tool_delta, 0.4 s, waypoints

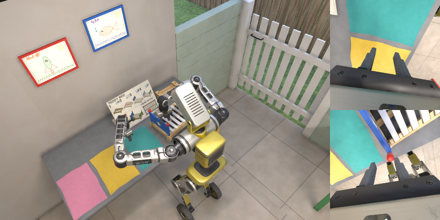R -100 1341 1085, 0 100 0, 92 0 40, 46. L -373 1387 974, 0 100 -1, 62 -1 -79, 45. Base. Camera 1606, -6 75 66, 100 7 0

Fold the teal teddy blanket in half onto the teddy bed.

R518456501499500555500 L499498528500500501500 B500500500
